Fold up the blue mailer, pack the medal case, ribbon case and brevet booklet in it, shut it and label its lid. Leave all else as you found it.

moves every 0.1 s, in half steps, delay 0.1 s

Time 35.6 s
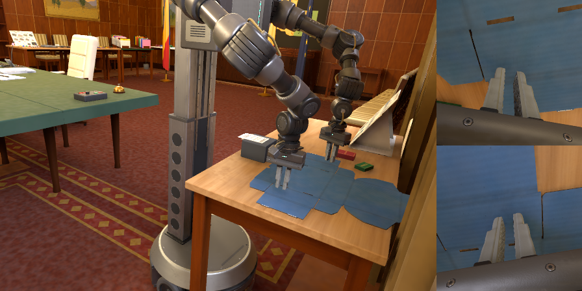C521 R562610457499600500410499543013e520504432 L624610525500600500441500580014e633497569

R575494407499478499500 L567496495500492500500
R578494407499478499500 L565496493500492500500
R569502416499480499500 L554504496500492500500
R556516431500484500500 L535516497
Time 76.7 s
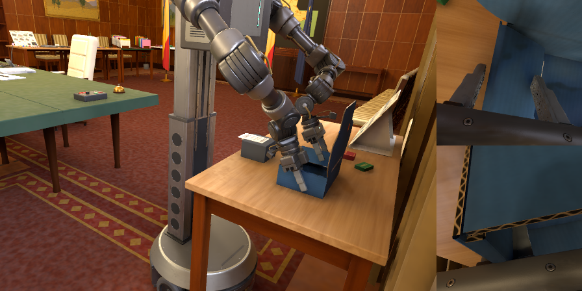C521 R579612465543586472554500584009e516516437 L610602512544585471446500416061e622523578

L508510509500500500460e502504517
L512518519500500500460e505508531
L513526523501500499460
L512526519501500499463
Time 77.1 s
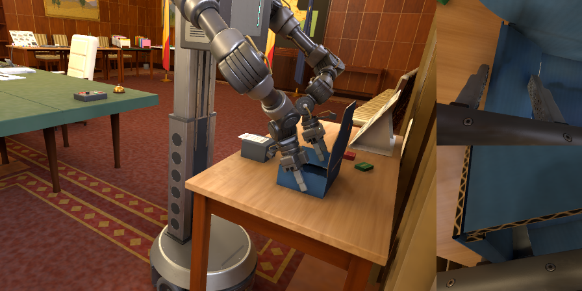C521 R579612465543586473554500584009e516516437 L610603514544585471446500416038e623524582

R502506496 L511524512
L508524506
L507532507
L508540509
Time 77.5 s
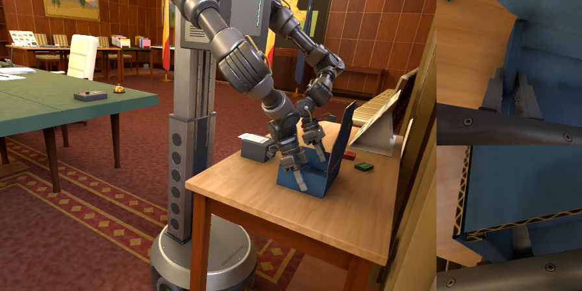C521 R579612465543586473554500584009e517516438 L611605515545584470446499416016e624522583

L508546509
L508550509
L510550510
L508552512
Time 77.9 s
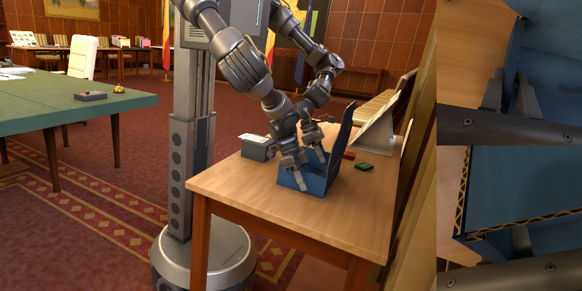C521 R579612465543586473554500584009e517516438 L611607515546583469446498416017e624523583

L510552513
L510552513
L508548512
L507536507
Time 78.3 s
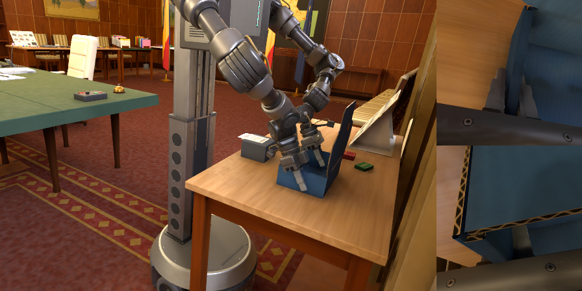C521 R579612465543586473554500584009e516516438 L612612516545584471446500416010e623523582

hold
hold
hold
hold
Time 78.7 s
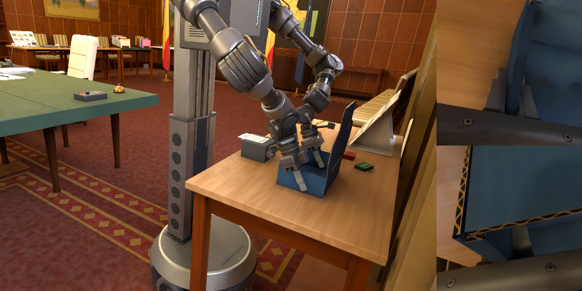C521 R579612465543586473554500584009e516516438 L611612516543586472446500416010e623524582

R502498496496502496526 L508518503499500496540
R500490497e502492496 L507506502499500496540e502494493
R496476501 L506492500497500494540e504492496
R488462508 L500474500497500494540
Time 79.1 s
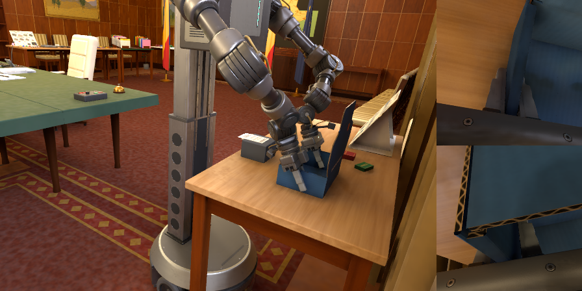C521 R579612465543586472554500584029e516516437 L611613516543586473446500416017e622524582

R480450514 L481450507497502497540e491520531
R473444520 L463430516499502499540e472548549
R468442519499496501500 L458418526496506501540e463558565
R467442515498488504500 L461408531486526505539e510508584
